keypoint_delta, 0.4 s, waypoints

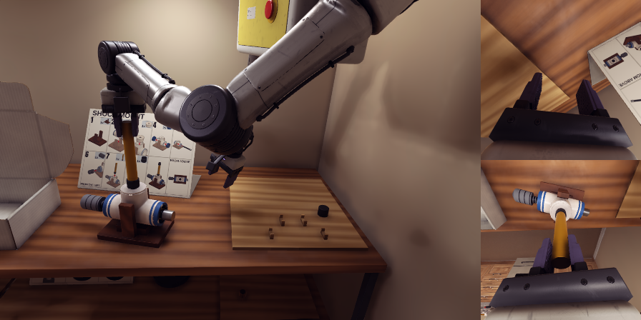R -273 227 687, 0 100 0, 98 0 22, 26. L -39 409 815, -26 94 21, -74 -34 58, 60. Base. Camera 539, 2 39 92, 100 -6 0

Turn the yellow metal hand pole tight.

R500500500506500512496500486 L500500500 B500500500
